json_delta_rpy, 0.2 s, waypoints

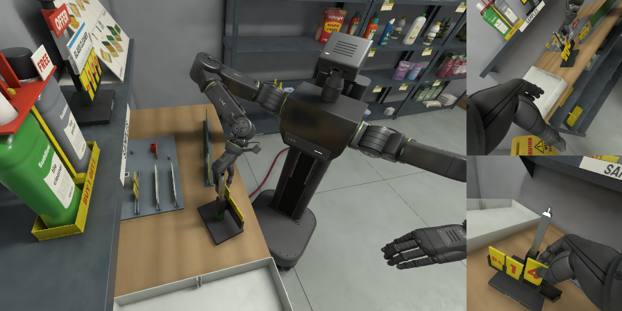R 492 -139 1005, 21 32 -92, 91 -40 7, 0, tips 13 32 104, 20 44 105, 6 44 105, -8 36 47, -18 35 43. L 482 341 1147, 1 0 -100, -55 84 0, 81, tips 13 10 103, 18 -89 104, 3 -90 105, -11 -90 102, -24 -88 86. Base. Camera 885 118 1609, -61 -37 -70, -58 81 7

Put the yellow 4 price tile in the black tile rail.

{"right": {"position": {"x": -2.0, "y": -2.4, "z": -18.7}, "grip": 0.01, "thumb": {"thumb_x": 0.3, "thumb_y": 9.1, "thumb_z": -3.1}, "index": {"index_x": -0.9, "index_y": -4.2, "index_z": -1.5}, "middle": {"middle_x": -1.0, "middle_y": -5.8, "middle_z": -2.9}, "ring": {"ring_x": -0.2, "ring_y": -0.6, "ring_z": -0.4}, "little": {"little_x": 0.5, "little_y": -0.8, "little_z": 0.6}}, "left": {"position": {"x": 0.3, "y": 0.3, "z": -0.1}}, "base": {"forward": -0.2, "left": -0.5, "turn_left": 0.0}}
